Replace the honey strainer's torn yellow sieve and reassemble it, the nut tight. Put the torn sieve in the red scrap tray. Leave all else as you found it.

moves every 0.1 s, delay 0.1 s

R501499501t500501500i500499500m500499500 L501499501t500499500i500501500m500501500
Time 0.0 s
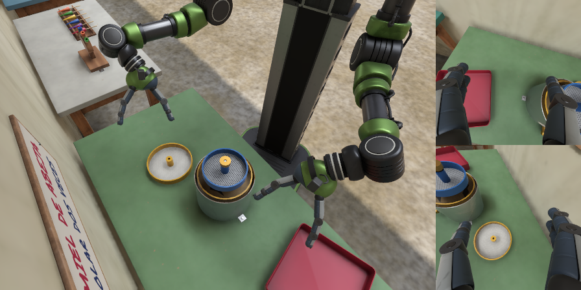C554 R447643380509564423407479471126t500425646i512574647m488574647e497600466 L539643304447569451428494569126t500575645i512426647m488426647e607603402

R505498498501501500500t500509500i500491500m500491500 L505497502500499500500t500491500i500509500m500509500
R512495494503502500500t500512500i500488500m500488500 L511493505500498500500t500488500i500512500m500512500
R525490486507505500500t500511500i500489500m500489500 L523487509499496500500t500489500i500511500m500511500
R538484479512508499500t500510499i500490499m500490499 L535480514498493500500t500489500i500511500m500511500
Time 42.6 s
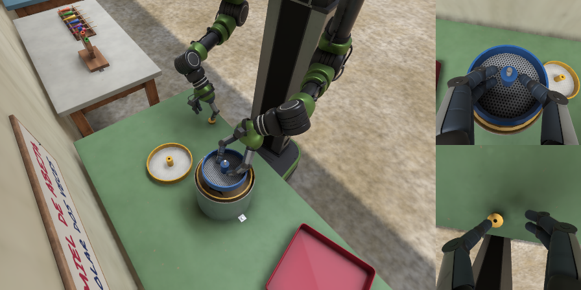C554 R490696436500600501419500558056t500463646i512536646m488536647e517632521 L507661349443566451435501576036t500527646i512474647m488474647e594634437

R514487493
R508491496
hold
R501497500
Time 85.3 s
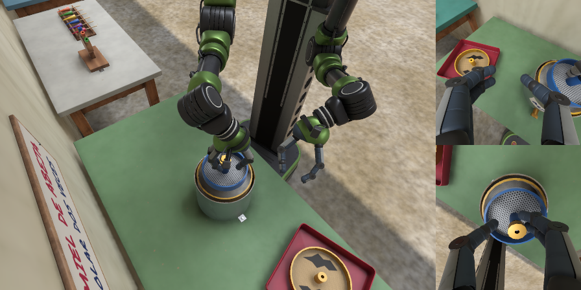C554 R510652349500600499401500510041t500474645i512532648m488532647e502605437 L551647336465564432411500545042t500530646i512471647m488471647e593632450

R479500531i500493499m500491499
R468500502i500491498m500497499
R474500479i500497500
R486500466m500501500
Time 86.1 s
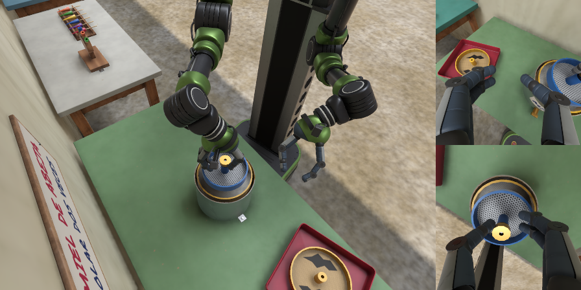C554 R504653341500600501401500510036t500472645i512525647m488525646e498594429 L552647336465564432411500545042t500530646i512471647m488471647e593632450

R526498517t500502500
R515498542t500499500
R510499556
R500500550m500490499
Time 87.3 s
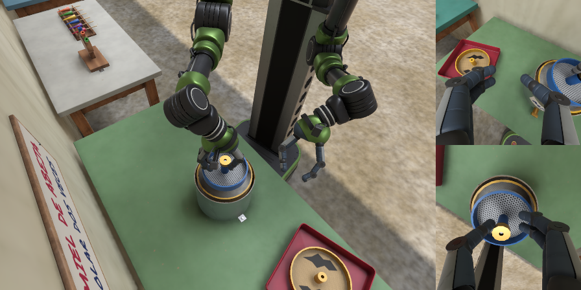C554 R504653341500600500401500510036t500472646i512526646m488525647e498594429 L552647336465564432411500545042t500530646i512471647m488471647e593632450

R526499516t500502500
R515499540t500499500
R510499555
R502500551m500490498
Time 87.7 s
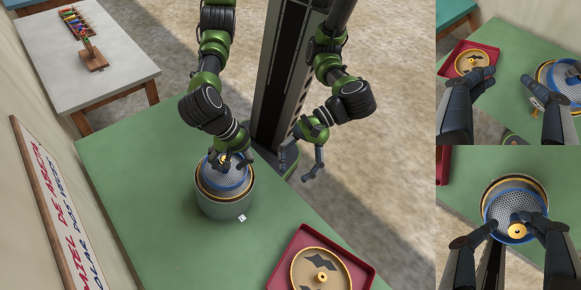C554 R510652348500600499401500510041t500474645i512532647m488532648e502604437 L551647336465564432411500545042t500530646i512471647m488471647e593632450

R481500532m500491498
R468500505i500490499m500497500
R473500481i500496500m500500501
R486501468i500499500m500501500
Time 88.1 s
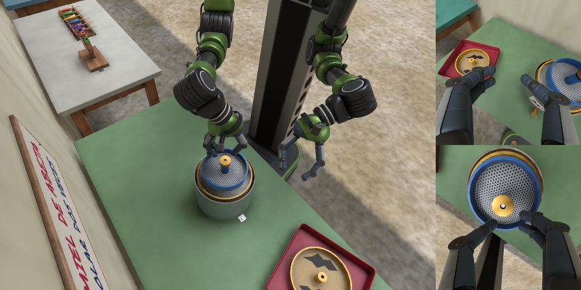C554 R503653354500600500401500510035t500473645i512525647m488525647e499607441 L552646336465564432411500545042t500530646i512471647m488471647e593632450

R491500463m500501500
R498499462
R517499468t500509499
R530499485t500508499
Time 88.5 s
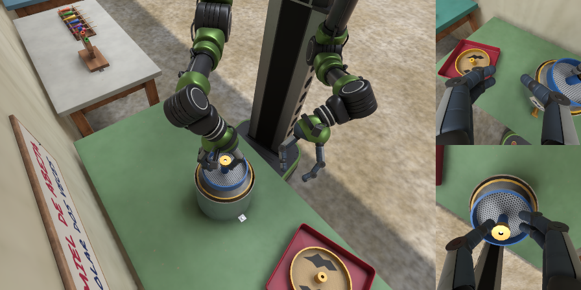C554 R503653342500600500401500510037t500472646i512526647m488526647e498594429 L552646336465564432411500545042t500530646i512471647m488471647e593632450

R525499513t500503500
R510499532t500499500
R500499531t500499500
Rt500499500m500493499
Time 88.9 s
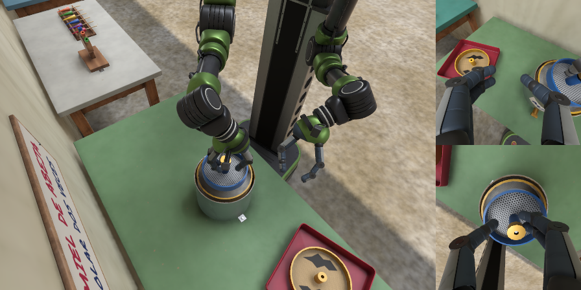C554 R509653347500600500401500510038t500474646i512526647m488532648e501602435 L551646336465564432411500545042t500530646i512471647m488471647e593632450

R500499508m500492499
Rm500494499
Ri500497499m500494498
R502499503i500496499
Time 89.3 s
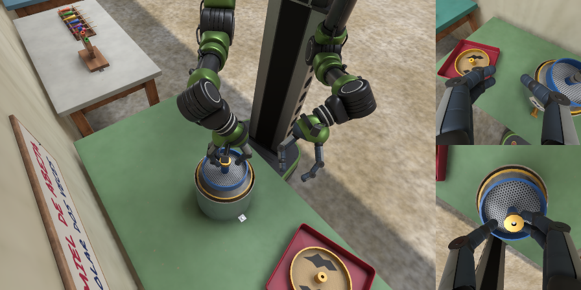C554 R509653348500600500401500510037t500474645i512528647m488527647e501603436 L551646336465564432411500545042t500530646i512471647m488471647e593632450

R507499516
R511499532i500495499m500494499
R497500532
R475500518i500489498m500501500
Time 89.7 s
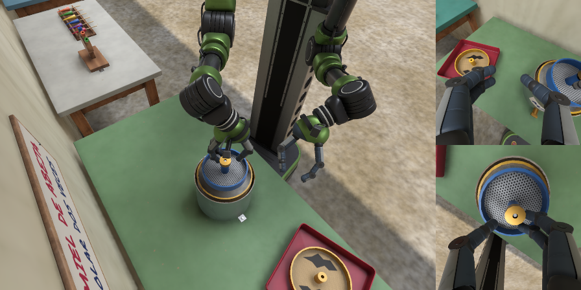C554 R510653355500600500401500510035t500474645i512529647m488522646e502609442 L551646336465564432411500545042t500530646i512471647m488471647e593632450

R469499494i500491499m500503501
R478500476i500499500
R489500465i500502501m500502501
R493499461
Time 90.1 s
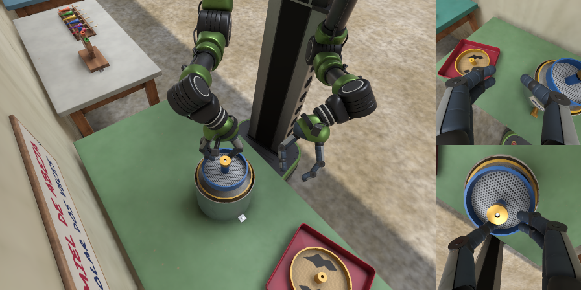C554 R503653351501600500400501509040t500467646i512523646m488525647e498604437 L552646336465564432411500545042t500530646i512471647m488471647e593632450

R505499463t500507499m500501500
R524500472t500510499
R531499496t500505499i500501500
R522498524t500501500
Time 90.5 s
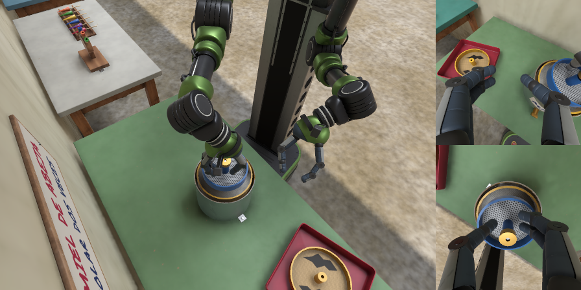C554 R508653340500600500401500510034t500474646i512525647m488526647e500592428 L551647336465564432411500545042t500530646i512471647m488471647e593632450

R513499547t500499500
R510500557
R496500546m500490498
R475501525i500491499m500494499
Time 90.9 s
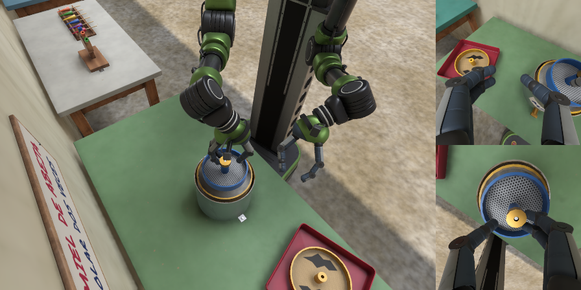C554 R510653355500600499401500510039t500474645i512532648m488527647e502609442 L551646336465564432411500545042t500530646i512471647m488471647e593632450

R468500496i500493499m500498500
R477500476i500498499
R491500466
R497499464
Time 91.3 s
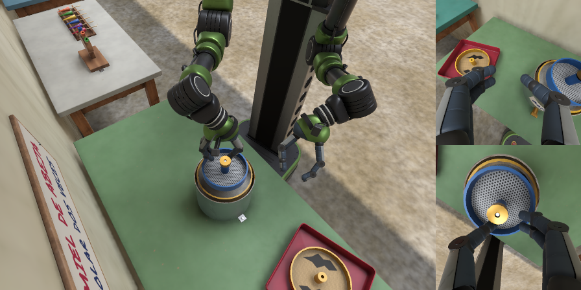C554 R503653351501600500400501510041t500468646i512525646m488525647e498604437 L552646336465564432411500545042t500530646i512471647m488471647e593632450

R505499466t500506499
R518499474t500508499
R523499496499494500500t500505499
R517498521499487500500t500501500
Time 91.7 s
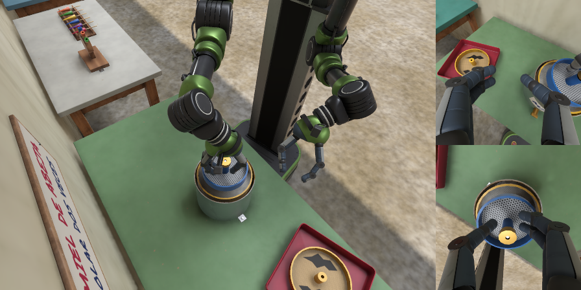C554 R507653341500600500400500509034t500474645i512525646m488525647e500594429 L551647336465564432411500545042t500530646i512471647m488471647e593632450

R505499530499480500500
R495500525500478500500t500499500
R493500513500482500500
Rm500496499
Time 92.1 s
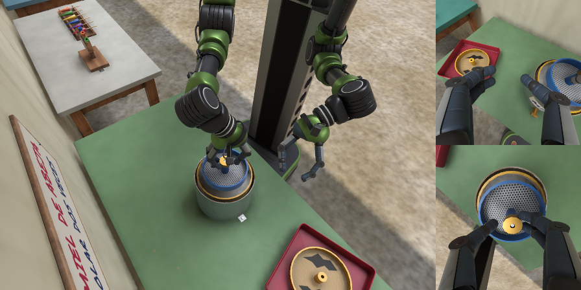C554 R507653349500600499401500486035t500474645i512525646m488527647e500599432 L552646336465564432411500545042t500530646i512471647m488471647e593632450

hold
R499499501m500500499
Rm500501500
Rm500501500
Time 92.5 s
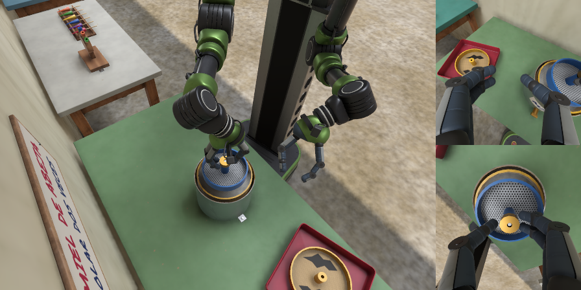C554 R507653348500600500402500483035t500473645i512525646m488525646e500598432 L552646336465564432411500545042t500530646i512471647m488471647e593632450

Rt500505500i500496500m500496500
hold
R500499501500501500500
Rt500505500i500496500m500496500
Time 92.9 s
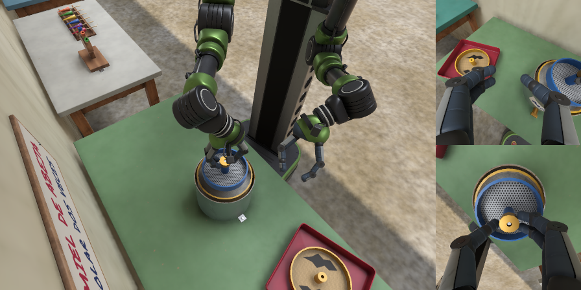C554 R507653349500600500401500483028t500477645i512522646m488522646e500598432 L552646336465564432411500545042t500530646i512471647m488471647e593632450

R500499502500504500500t500499500m500496500
R500499502500509500500t500499500i500496500m500501500
R500499502500517500500t500509497i500495498m500494498
R500499501500529500500t500522491i500485495m500485495
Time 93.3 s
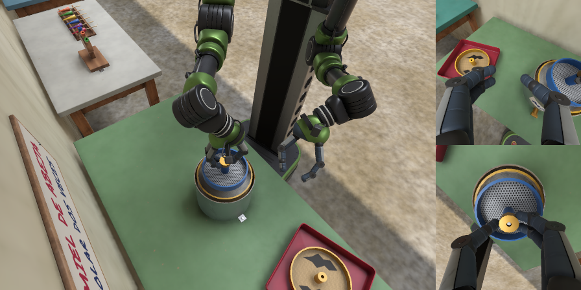C554 R507653348500600500400500492026t500478645i512520646m488521646e500599433 L552646336465564432411500545042t500530646i512471647m488471647e593632450

R500499502500539500500t500525489i500482493m500481493
R500499502500546500500t500525488i500480492m500481493
R499499502500549500500t500528486i500478491m500479492
R499499502499550500500t500530484i500476489m500477490
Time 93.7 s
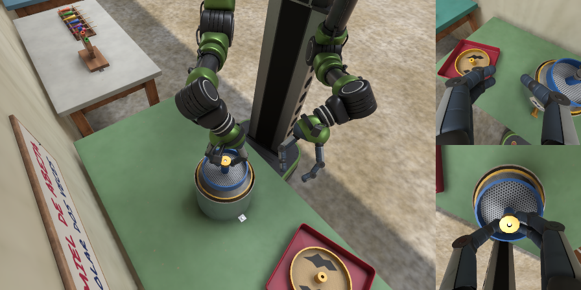C554 R507654348500600500408500538021t500481644i512519646m488519646e501607440 L552646336465564432411500545042t500530646i512471647m488471647e593632450

R499499502499550500500t500531484m500476490
R500498502499550500500
R500498502499547500500
R500498502499540500500
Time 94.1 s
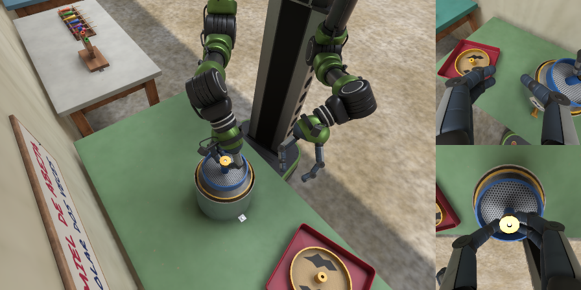C554 R507654348500600500442500581021t500481644i512519645m488519646e504614447 L552646336465564432411500545042t500530646i512471647m488471647e593632450

R500498502499530500500
R500498502499518500500
R500498502500509500500
hold
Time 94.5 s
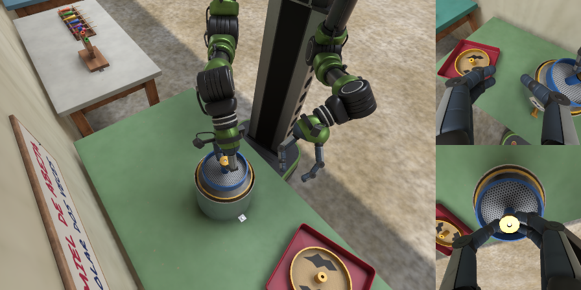C554 R506654348500600500464500593021t500481644i512519645m488519646e505615449 L552646336465564432411500545042t500530646i512471647m488471647e593632450

hold
hold
R500498502500510500500
R500498502500518500500
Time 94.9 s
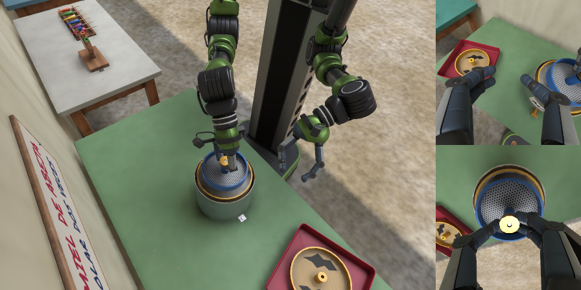C554 R506654348500600500467500594021t500481644i512519645m488519646e506615449 L552646336465564432411500545042t500530646i512471647m488471647e593632450

R500498502499518500500
hold
hold
hold
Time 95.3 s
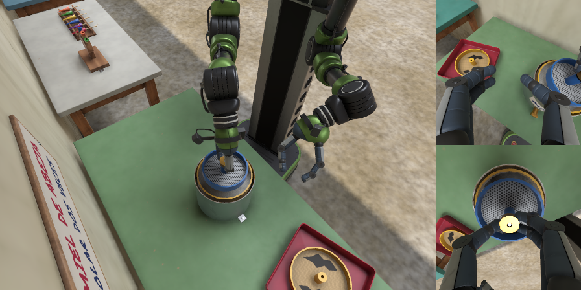C554 R506654348500600499482501598021t500481644i512519645m488519646e507616450 L552646336465564432411500545042t500530646i512471647m488471647e593632450

hold
R500498502500500500500t500516494i500487496m500488496
R500498502500498500500t500499500i500499500m500499500
R500498502500492500500t500499500i500501500m500501500
R500499502500484500500t500498500i500503500m500502500
R500499502500471500500t500498500i500504500m500503500
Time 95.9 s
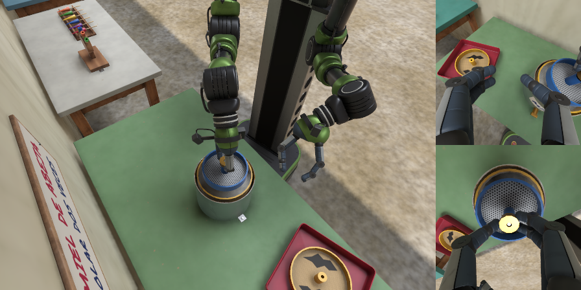C554 R506653348500600500477500597025t500478645i512520646m488520646e506616450 L552646336465564432411500545042t500530646i512471647m488471647e593632450

R500499502500459500500m500503500
R500499502500451500500m500503500
R500499501500449500500t500499499
R500499501500456500500m500501500
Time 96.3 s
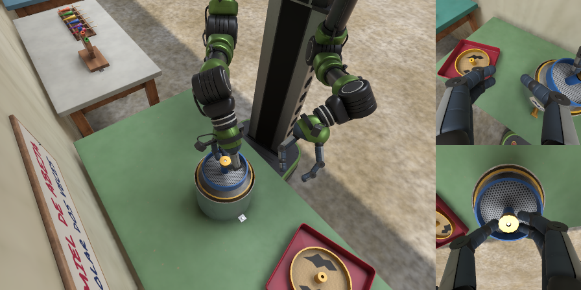C554 R507654348500600500436499577030t500476645i512524646m488523646e503612446 L552646336465564432411500545042t500530646i512471647m488471647e593632450

R500498501499465499500
R500499502499479499500t500499500
Rt500499501i500501500m500501500
R500499502t500498501
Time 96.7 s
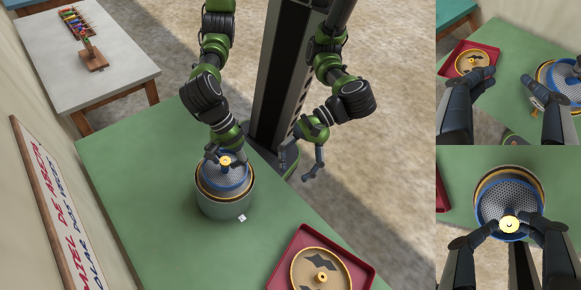C554 R507653348500600499412500548032t500475644i512524646m488524646e501609442 L552646336465564432411500545042t500530646i512471647m488471647e593632450

Ri500502500m500502500
hold
R500499501
hold
hold
R500499501
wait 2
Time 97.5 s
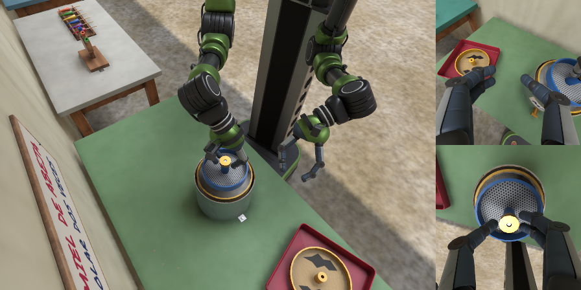C554 R507653348500600500412500547035t500474645i512526646m488526646e501609442 L552646336465564432411500545042t500530646i512471647m488471647e593632450

Rt500504500i500496500m500496500
R500499501500501500500
R500499502500502500500i500496500
R500499502500503500500t500504500i500496500m500496500
R500499502500508500500i500496500m500496500
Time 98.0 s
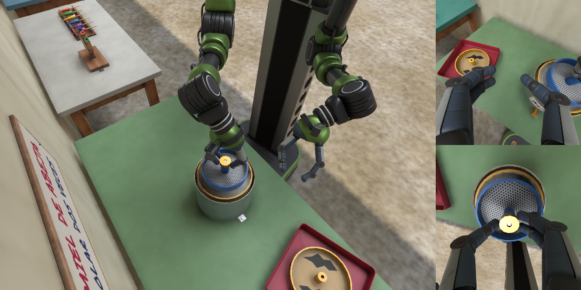C554 R507653348500600500412500548027t500478645i512522646m488522646e501609442 L552646336465564432411500545042t500530646i512471647m488471647e593632450

R500499501500514500500t500499500i500496500m500496500
R500499501500524500500t500505498i500496499m500496499
R500499501500532500500t500518492i500487495m500487495
R501500501500537500500t500530486i500478491m500478491
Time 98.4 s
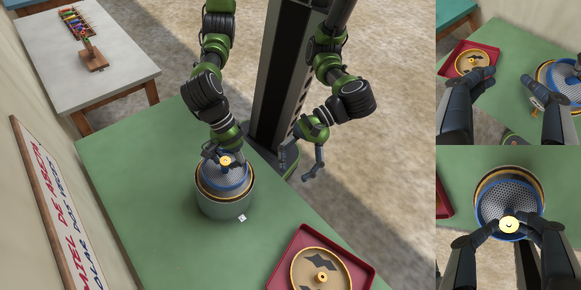C554 R506653348500600500426500567024t500479644i512520646m488520646e502612445 L551646336465564432411500545042t500530646i512471647m488471647e593632450

R501499501500538500500t500532483i500476489m500476489
R500498502499533500500t500531484i500475489m500476490
R500498502499525500500
R500498502499516500500
